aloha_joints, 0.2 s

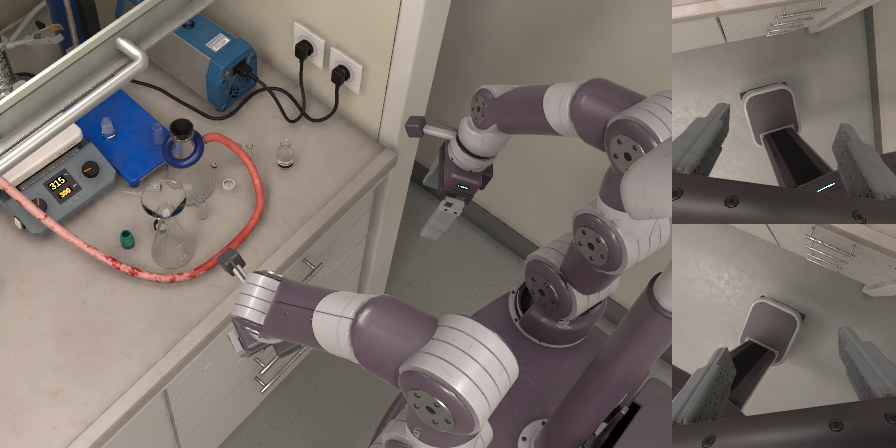R joints 15 -9 3 142 24 42 114, 292 -189 400, 15 24 -96, 56 -82 -12, 94. L joints 3 -6 -4 139 25 45 138, 316 136 429, 15 -29 -95, -39 -90 21, 94. Torso joints 942. Camera -42 547 1564, 31 -44 -84, -76 -65 6
[0.050, -0.104, -0.063, 2.428, 0.432, 0.781, 2.415, 1.00, 0.259, -0.162, 0.055, 2.475, 0.412, 0.731, 1.993, 1.00, 0.942]

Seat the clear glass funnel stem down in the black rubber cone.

[0.050, -0.103, -0.062, 2.427, 0.432, 0.780, 2.414, 1.00, 0.259, -0.161, 0.056, 2.474, 0.413, 0.729, 1.992, 1.00, 0.942]
